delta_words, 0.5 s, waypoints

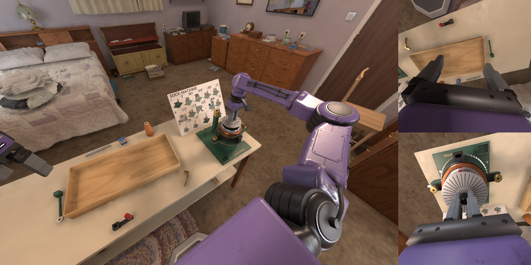R 185 487 561, 0 100 0, -84 0 -54, 17. L -470 334 167, 0 100 0, -100 0 -9, 94. Base. Head -32 47. Camera 1484, 0 73 68, 100 0 0

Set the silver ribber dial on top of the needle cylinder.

R down 22 tipaway 0 close 17 L right 0 B500500500
